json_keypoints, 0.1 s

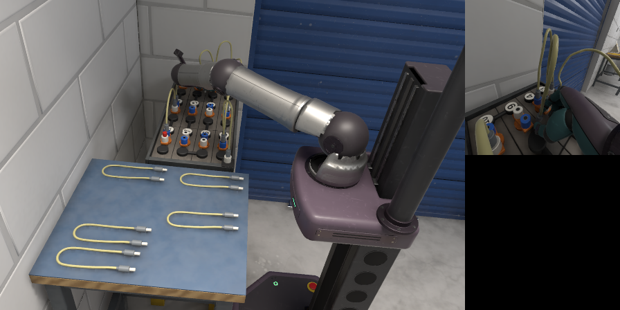R 450 -659 38, 13 -60 -79, -87 -45 20, 11, tips 15 29 124, 15 65 125, 7 44 74, -10 40 66, -22 39 60. Base. Camera 332 763 792, -2 -79 -61, -100 -5 9
{"arm": {"points": [434.5, -587.6, 133.0, 463.4, -652.2, 35.0, 436.7, -666.2, 41.0], "thumb": [14.8, 28.7, 124.0], "index": [15.3, 65.2, 125.2], "middle": [6.7, 43.8, 74.1], "ring": [-9.9, 40.1, 65.6], "little": [-21.5, 39.2, 59.5]}, "base": [0.0, 0.0, 0.000]}

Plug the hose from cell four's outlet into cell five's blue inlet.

{"arm": {"points": [435.8, -590.1, 128.0, 465.5, -656.1, 30.9, 438.6, -670.0, 37.1], "thumb": [14.8, 28.9, 124.0], "index": [14.6, 65.6, 125.1], "middle": [6.6, 43.6, 73.4], "ring": [-10.0, 40.0, 65.6], "little": [-20.8, 39.1, 59.1]}}
